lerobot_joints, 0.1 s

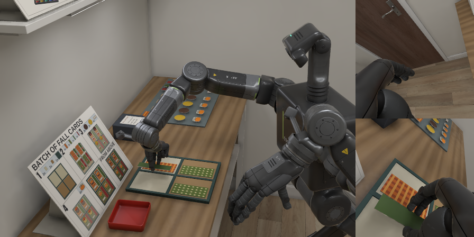R joints 108 19 -121 73 99 -105 163, 524 -217 868, 0 -1 -100, -43 -90 1, 24, tips 15 26 124, 24 65 125, 6 65 125, -10 43 56, -22 42 51. L joints 120 84 -64 110 94 -104 26, 361 424 1167, 0 0 -100, -100 0 0, 96, tips 15 12 123, 21 -106 124, 4 -106 125, -13 -107 122, -28 -104 102. Torso joints 234. Base. Camera 623 1034 1725, -14 -87 -47, -99 17 -3
{"right_j1.pos": 107.6, "right_j2.pos": 18.9, "right_j3.pos": -120.6, "right_j4.pos": 73.1, "right_j5.pos": 99.2, "right_j6.pos": -104.5, "right_j7.pos": 163.4, "right_grip.pos": 25, "right_thumb_x.pos": 14.8, "right_thumb_y.pos": 26.4, "right_thumb_z.pos": 124.1, "right_index_x.pos": 24.1, "right_index_y.pos": 64.6, "right_index_z.pos": 125.0, "right_middle_x.pos": 6.5, "right_middle_y.pos": 65.3, "right_middle_z.pos": 124.8, "right_ring_x.pos": -10.4, "right_ring_y.pos": 43.1, "right_ring_z.pos": 55.6, "right_little_x.pos": -21.9, "right_little_y.pos": 41.7, "right_little_z.pos": 51.0, "left_j1.pos": 120.5, "left_j2.pos": 83.8, "left_j3.pos": -63.8, "left_j4.pos": 109.7, "left_j5.pos": 93.7, "left_j6.pos": -103.9, "left_j7.pos": 26.1, "left_grip.pos": 100, "left_thumb_x.pos": 15.1, "left_thumb_y.pos": 12.0, "left_thumb_z.pos": 123.1, "left_index_x.pos": 21.1, "left_index_y.pos": -105.7, "left_index_z.pos": 124.2, "left_middle_x.pos": 4.0, "left_middle_y.pos": -106.2, "left_middle_z.pos": 125.3, "left_ring_x.pos": -12.5, "left_ring_y.pos": -106.9, "left_ring_z.pos": 121.6, "left_little_x.pos": -28.1, "left_little_y.pos": -104.4, "left_little_z.pos": 102.2, "t1.pos": 234.2, "forward.pos": 0.0, "left.pos": 0.0, "turn_left.pos": 0.0}

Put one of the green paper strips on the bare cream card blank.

{"right_j1.pos": 106.4, "right_j2.pos": 19.0, "right_j3.pos": -121.0, "right_j4.pos": 72.6, "right_j5.pos": 98.4, "right_j6.pos": -103.6, "right_j7.pos": 163.3, "right_grip.pos": 9, "right_thumb_x.pos": 16.2, "right_thumb_y.pos": 37.6, "right_thumb_z.pos": 121.3, "right_index_x.pos": 22.6, "right_index_y.pos": 59.4, "right_index_z.pos": 124.0, "right_middle_x.pos": 6.5, "right_middle_y.pos": 61.0, "right_middle_z.pos": 123.7, "right_ring_x.pos": -10.6, "right_ring_y.pos": 43.5, "right_ring_z.pos": 55.3, "right_little_x.pos": -21.5, "right_little_y.pos": 41.7, "right_little_z.pos": 51.0, "left_j1.pos": 120.5, "left_j2.pos": 83.7, "left_j3.pos": -63.8, "left_j4.pos": 109.7, "left_j5.pos": 93.7, "left_j6.pos": -104.0, "left_j7.pos": 26.1, "left_grip.pos": 100, "left_thumb_x.pos": 15.1, "left_thumb_y.pos": 12.0, "left_thumb_z.pos": 123.1, "left_index_x.pos": 21.1, "left_index_y.pos": -105.7, "left_index_z.pos": 124.2, "left_middle_x.pos": 4.0, "left_middle_y.pos": -106.2, "left_middle_z.pos": 125.3, "left_ring_x.pos": -12.5, "left_ring_y.pos": -106.9, "left_ring_z.pos": 121.6, "left_little_x.pos": -28.1, "left_little_y.pos": -104.4, "left_little_z.pos": 102.2, "t1.pos": 234.2, "forward.pos": 0.0, "left.pos": 0.1, "turn_left.pos": 0.0}
